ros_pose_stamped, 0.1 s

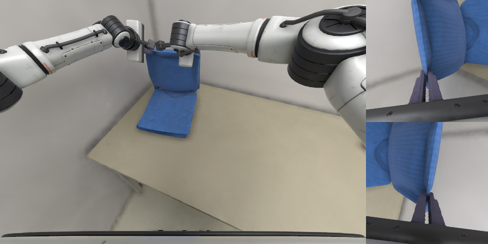R 772 -39 1103, 83 -16 -53, 52 -10 85, 7. L 808 154 1103, 83 -16 -53, -52 10 -85, 7. Base. Head 0 50. Camera 147 0 1371, 64 0 -77, 0 -100 0
right_pose: {position: {x: 0.7722, y: -0.0387, z: 1.1025}, orientation: {x: 0.673, y: 0.557, z: 0.310, w: 0.375}}
right_gripper: {position: 0.0074}
left_pose: {position: {x: 0.8081, y: 0.1540, z: 1.1032}, orientation: {x: -0.558, y: 0.673, z: -0.373, w: 0.311}}
left_gripper: {position: 0.0073}
base: {forward: 0.0000, left: 0.0000, turn_left: 0.000}
head: {pan: 0.001, tilt: 0.874}

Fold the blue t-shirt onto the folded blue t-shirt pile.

right_pose: {position: {x: 0.7546, y: -0.0359, z: 1.0911}, orientation: {x: 0.686, y: 0.565, z: 0.294, w: 0.352}}
right_gripper: {position: 0.0044}
left_pose: {position: {x: 0.7905, y: 0.1570, z: 1.0918}, orientation: {x: -0.568, y: 0.684, z: -0.353, w: 0.293}}
left_gripper: {position: 0.0052}
